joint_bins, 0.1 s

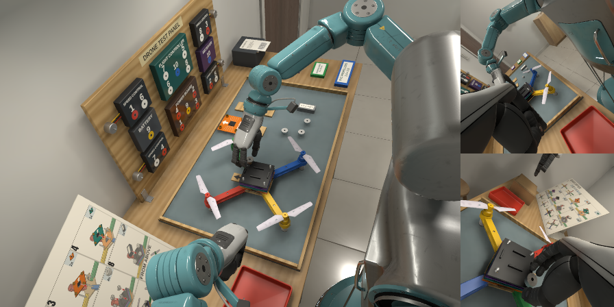R joints 128 42 -120 104 123 -40 -33, 522 -113 102, 0 -1 -100, 21 98 -1, 30, tips 15 24 124, 24 69 126, 7 70 126. L joints 134 71 -105 128 124 -62 -33, 396 194 183, 0 0 -100, -8 100 0, 0, tips 21 -44 80, 17 -47 124, 6 -43 74. Torso joints 169. Base. Camera 234 378 778, 38 -54 -75, -88 -47 -11

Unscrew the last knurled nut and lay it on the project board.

146 121 106 139 106 148 177 80 128 128 128 128 128 128 128 128 128 128 128 128 128 128 128 128 0 128 128 128 128 128 128 128 128 128 128 128 128 128
